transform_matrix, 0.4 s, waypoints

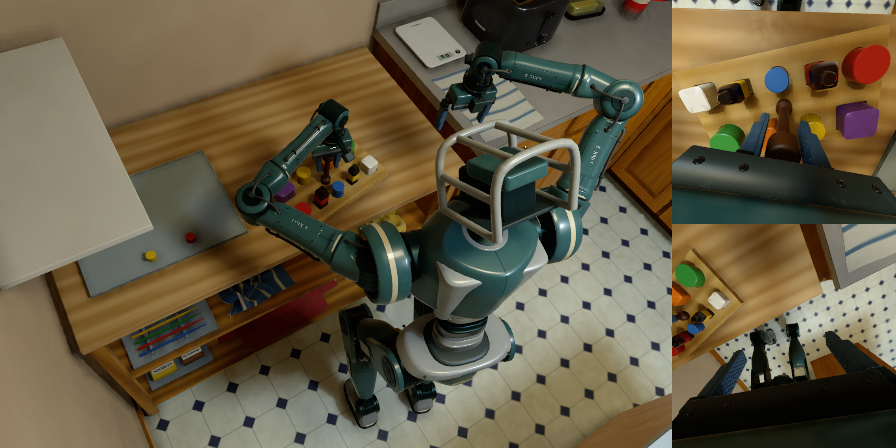R 386 -123 292, 1 0 -100, 0 -100 0, 110. L 451 206 111, 1 -1 -100, -4 100 -1, 40. Base. Camera -404 555 1299, 47 -23 -85, -29 -95 10
right matrix: 1.000 0.000 0.007 0.386 0.000 -1.000 -0.004 -0.123 0.007 0.004 -1.000 0.292; gripper: 0.110
left matrix: -0.999 -0.042 0.007 0.451 -0.042 0.999 -0.009 0.206 -0.007 -0.009 -1.000 0.111; gripper: 0.040
base: 0.000 0.000 0.000

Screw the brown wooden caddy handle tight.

right matrix: 1.000 0.000 0.007 0.386 0.000 -1.000 -0.004 -0.123 0.007 0.004 -1.000 0.291
left matrix: -0.595 -0.804 0.006 0.451 -0.804 0.595 -0.007 0.206 0.002 -0.009 -1.000 0.111
